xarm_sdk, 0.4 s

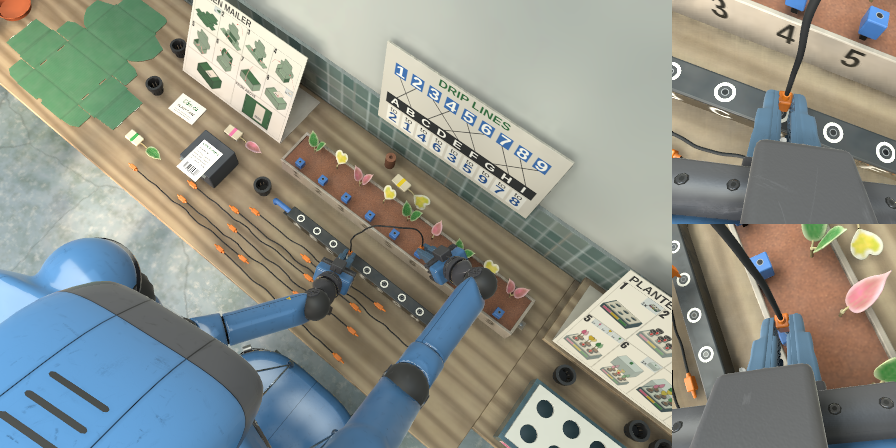R 642 -57 123, 16 69 -71, 97 -23 -1, 11. L 514 97 75, 79 17 -59, 22 -98 0, 11. Base. Camera 151 -167 1510, 27 23 -94, 64 -77 0
right.set_servo_cartesian([642.0, -56.7, 123.5, -179.5, -45.1, 76.3])
right.set_gripper_position(99)
left.set_servo_cartesian([514.3, 97.2, 75.1, 179.8, -53.7, 12.8])
left.set_gripper_position(97)
base.move(0.0, 0.0, 0.0)

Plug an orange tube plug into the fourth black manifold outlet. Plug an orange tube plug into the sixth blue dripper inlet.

right.set_servo_cartesian([642.5, -56.7, 107.6, -179.5, -45.1, 76.3])
right.set_gripper_position(0)
left.set_servo_cartesian([514.4, 97.1, 59.3, 179.7, -53.7, 12.8])
left.set_gripper_position(0)
